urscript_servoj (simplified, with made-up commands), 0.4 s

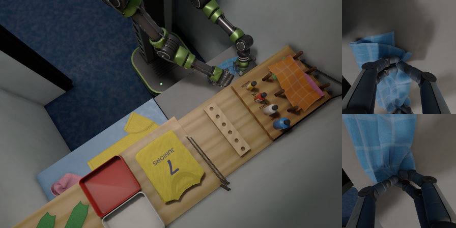R joints -32 25 54 27 -110 42, 451 70 -5, -1 0 -100, 99 -13 -1, 0, tips 0 -9 141, 12 6 143, -12 -5 144. L joints 7 -5 94 21 -54 146, 487 243 -5, 0 0 -100, 94 -34 -1, 0, tips 0 4 141, 12 -7 145, -12 -9 144. Torso joints 619. Base. Camera 700 -405 1376, -16 10 -98, 57 82 0
right: servoj([-0.5657, 0.4412, 0.9424, 0.4634, -1.9234, 0.7404])
right: rq_move(255)
right: set_thumb([0.000, -0.009, 0.141])
right: set_index([0.012, 0.006, 0.143])
right: set_middle([-0.012, -0.005, 0.144])
left: servoj([0.1307, -0.0944, 1.6440, 0.3667, -0.9453, 2.5405])
left: rq_move(255)
left: set_thumb([0.000, 0.004, 0.141])
left: set_index([0.012, -0.007, 0.145])
left: set_middle([-0.012, -0.009, 0.144])
set_torso([0.619])
set_base([0.000, 0.000, 0.0000])

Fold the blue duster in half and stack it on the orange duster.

right: servoj([-0.5853, 0.3111, 1.2016, 0.4284, -1.8986, 0.7675])
right: set_thumb([0.000, 0.001, 0.137])
right: set_index([0.012, -0.001, 0.140])
right: set_middle([-0.012, -0.015, 0.138])
left: servoj([0.1404, -0.1089, 1.6933, 0.3742, -0.9703, 2.5393])
left: set_thumb([0.000, -0.008, 0.135])
left: set_index([0.012, 0.007, 0.139])
left: set_middle([-0.012, -0.002, 0.141])
set_base([0.000, 0.000, 0.0001])
